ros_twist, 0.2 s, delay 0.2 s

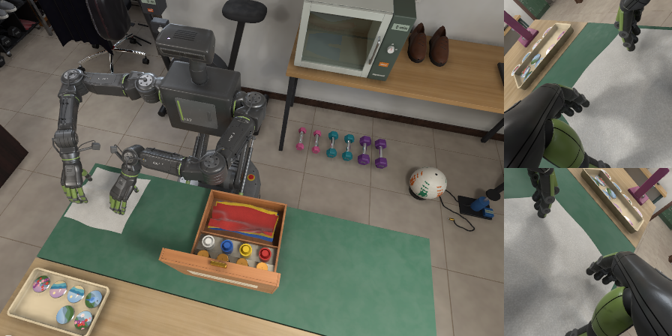R 451 -373 783, 2 0 -100, 95 30 2, 86, tips 15 -4 124, 22 97 125, 4 98 125, -13 97 122, -28 98 106. L 453 -198 786, 1 -1 -100, -93 36 -2, 86, tips 15 4 124, 21 -97 125, 4 -97 125, -12 -97 122, -28 -98 106. Base. Camera 861 398 1864, -53 -12 -84, -24 97 1

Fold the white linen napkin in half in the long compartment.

right_twist: {linear: {x: 0.000, y: 0.006, z: -0.003}, angular: {x: 0.00, y: 0.00, z: 0.00}}
right_gripper: {position: 0.086}
right_thumb: {thumb_x: 0.000, thumb_y: 0.000, thumb_z: 0.000}
right_index: {index_x: 0.000, index_y: 0.000, index_z: 0.000}
right_middle: {middle_x: 0.000, middle_y: 0.000, middle_z: 0.000}
right_ring: {ring_x: 0.000, ring_y: 0.000, ring_z: 0.000}
right_little: {little_x: 0.000, little_y: 0.000, little_z: 0.000}
left_twist: {linear: {x: 0.001, y: -0.003, z: -0.005}, angular: {x: 0.00, y: 0.00, z: 0.00}}
left_gripper: {position: 0.086}
left_thumb: {thumb_x: 0.000, thumb_y: 0.000, thumb_z: 0.000}
left_index: {index_x: 0.000, index_y: 0.000, index_z: 0.000}
left_middle: {middle_x: 0.000, middle_y: 0.000, middle_z: 0.000}
left_ring: {ring_x: 0.000, ring_y: 0.000, ring_z: 0.000}
left_little: {little_x: 0.000, little_y: 0.000, little_z: 0.000}
cmd_vel: {linear: {x: 0.000, y: 0.000}, angular: {z: 0.00}}
